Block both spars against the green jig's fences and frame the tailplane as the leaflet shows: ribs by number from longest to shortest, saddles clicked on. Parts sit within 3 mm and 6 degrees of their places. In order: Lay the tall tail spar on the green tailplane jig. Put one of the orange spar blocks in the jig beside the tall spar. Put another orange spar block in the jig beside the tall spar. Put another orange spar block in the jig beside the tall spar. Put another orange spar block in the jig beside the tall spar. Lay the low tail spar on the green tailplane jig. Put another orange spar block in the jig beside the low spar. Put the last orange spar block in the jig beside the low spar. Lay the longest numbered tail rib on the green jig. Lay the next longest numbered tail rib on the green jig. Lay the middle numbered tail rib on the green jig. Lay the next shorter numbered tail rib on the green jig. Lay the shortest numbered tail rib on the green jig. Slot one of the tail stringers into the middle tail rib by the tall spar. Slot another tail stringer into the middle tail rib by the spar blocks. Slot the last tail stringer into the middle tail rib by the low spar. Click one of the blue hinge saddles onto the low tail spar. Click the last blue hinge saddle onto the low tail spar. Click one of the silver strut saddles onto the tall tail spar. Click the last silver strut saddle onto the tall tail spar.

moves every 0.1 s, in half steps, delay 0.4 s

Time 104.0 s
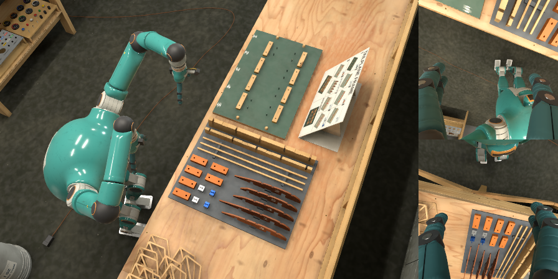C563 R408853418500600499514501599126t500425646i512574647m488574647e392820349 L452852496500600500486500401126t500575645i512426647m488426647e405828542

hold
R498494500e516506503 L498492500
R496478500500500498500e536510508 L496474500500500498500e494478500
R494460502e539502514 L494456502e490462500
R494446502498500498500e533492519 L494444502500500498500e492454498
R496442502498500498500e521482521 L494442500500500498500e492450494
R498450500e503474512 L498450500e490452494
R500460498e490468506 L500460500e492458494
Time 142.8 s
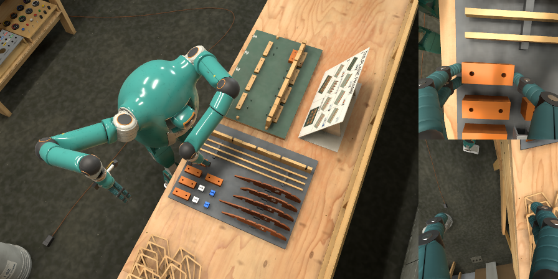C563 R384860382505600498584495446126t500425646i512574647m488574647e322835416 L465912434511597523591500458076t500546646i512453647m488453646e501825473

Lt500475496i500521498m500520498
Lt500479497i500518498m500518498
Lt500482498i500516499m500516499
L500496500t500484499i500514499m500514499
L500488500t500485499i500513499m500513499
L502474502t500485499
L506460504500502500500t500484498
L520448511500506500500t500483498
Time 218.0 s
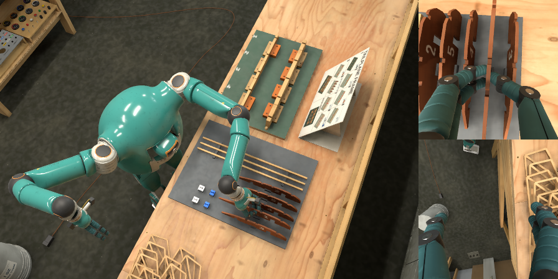C563 R366860346505600498584495447126t500425646i512574647m488574647e304835378 L527895370548586484460505408000t500509644i512492646m488492646e511845452

L522478597
L524488601
L524494605
L524498605
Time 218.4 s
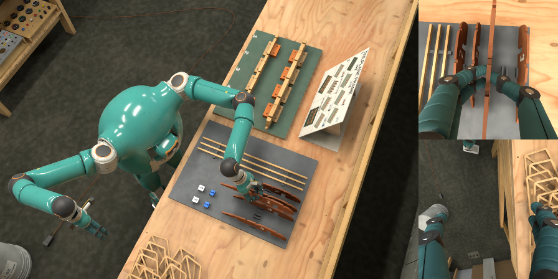C563 R366860346505600499584495447126t500425646i512574647m488574647e304835378 L529883382548586484460505408000t500509644i512492646m488492646e516837464

L524500605e514492605
L524500603
L524500605
L524502605
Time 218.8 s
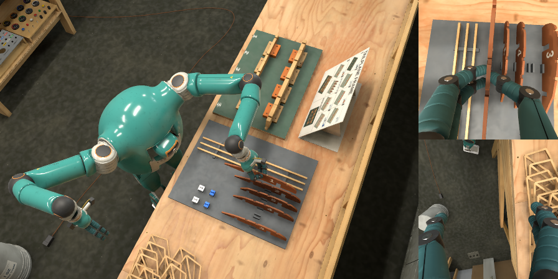C563 R367860346505600499584495447126t500425646i512574647m488574647e304835378 L534880407548586484460505408000t500509644i512492646m488492646e524835485

L526500605
L525500607
L526500605
L526500605
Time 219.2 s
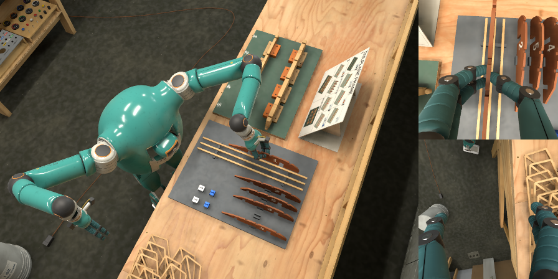C563 R367860346505600499585495447126t500425646i512574647m488574647e304835378 L539880430548586484460505408000t500509644i512492646m488492646e526834509

L526500603502498500500
L526498605
L526500605
L526500605
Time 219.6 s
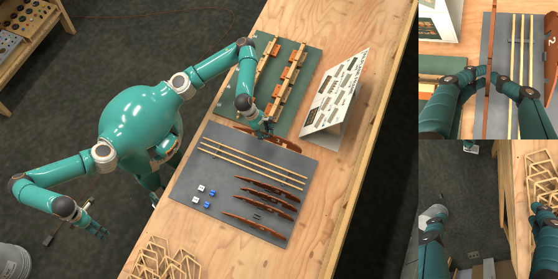C563 R367860346505600499584495447126t500425646i512574647m488574647e304835378 L544880450548586484460505408000t500509644i512492646m488492646e520835533

L526500603e425510575
L526500605e425514565
L528500605e426514557
L528498605e430510547
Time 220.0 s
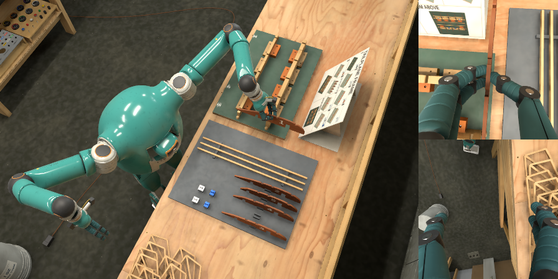C563 R367860346505600499584495447126t500425646i512574647m488574647e304835378 L550880476548586485461506408000t500509644i512492646m488492646e507836555

L528500603e436510539
L528498605e441512532
L528500603e449512524
L528500603e457512520
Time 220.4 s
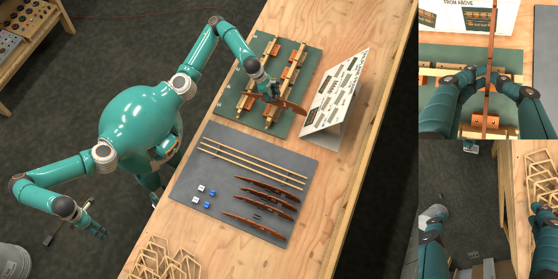C563 R367860346505600498584495447126t500425646i512574647m488574647e304835378 L555880499548587485461506408000t500509644i512492646m488492646e490838570

L530498603502500498500e463512516
L528500603t500476486i500520489e474512511
L528502603e482512507
L530498605e488510505
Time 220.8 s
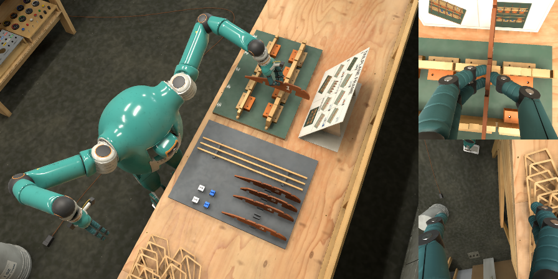C563 R367860346505600499585495447126t500425646i512574647m488574647e304835378 L561880522548587485461505408000t500509644i512492646m488492646e477841577

L530500603e498508504
L530500605e504508500
L530498603e512506499
L530500603e522506495
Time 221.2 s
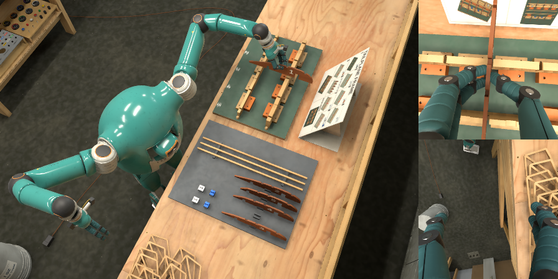C563 R367860346505600498584495447126t500425646i512574647m488574647e304835378 L567880545548587485461506408000t500509644i512492646m488492646e471843579

L530498601e528504491
L528502599e539502486
L526500593
L524500583
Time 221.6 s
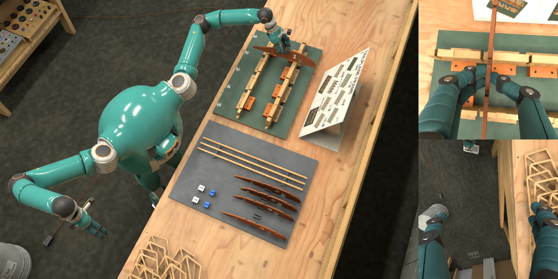C563 R366860346505600498584495447126t500425646i512574647m488574647e304835378 L573880568548587485461506408000t500509644i512492646m488492646e472845580

L521504569
L516506553
L511510534
L505514518
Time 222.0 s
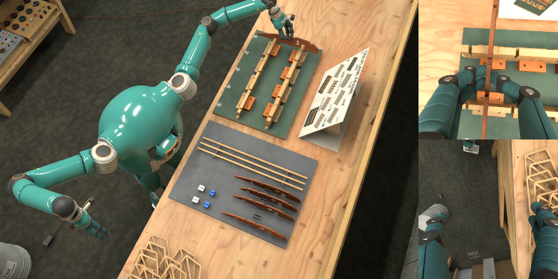C563 R367860346505600498584495447126t500425646i512574647m488574647e304835378 L578880590548587485460506408000t500509644i512492646m488492646e480846577

L502510508
hold
hold
hold
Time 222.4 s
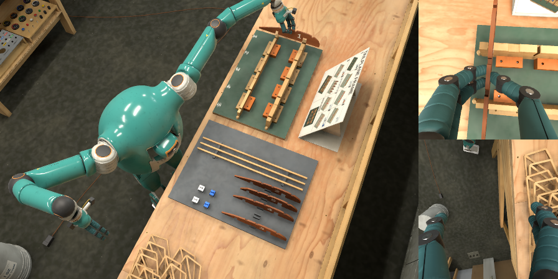C563 R367860346505600498584495447126t500425646i512574647m488574647e304835378 L581882599548587485461506408000t500509644i512492646m488492646e489845572

L500504500502498498500
L500510500504496498500
L498514502
L498518500
L500526500
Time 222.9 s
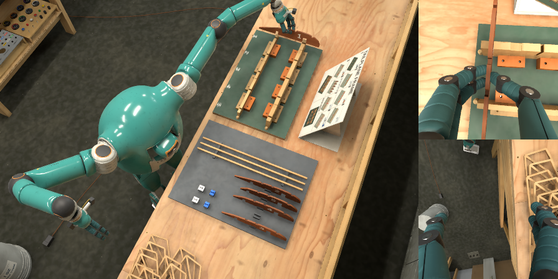C563 R367860346505600498584495447126t500425646i512574647m488574647e304835378 L581883600548587486461506408000t500509644i512492646m488492646e490845572

L502532500500500500500
L500532500
L500530500
L500528500
